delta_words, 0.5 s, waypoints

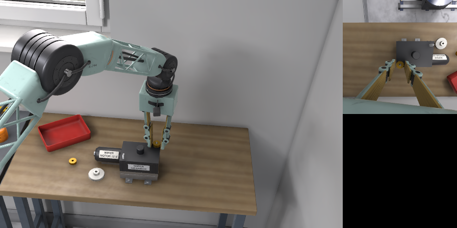R 1 1114 1139, 0 100 0, -98 0 20, 36. Camera 1237, 3 65 76, 100 -5 0

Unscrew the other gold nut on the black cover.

R right 0 cw 10 close 36
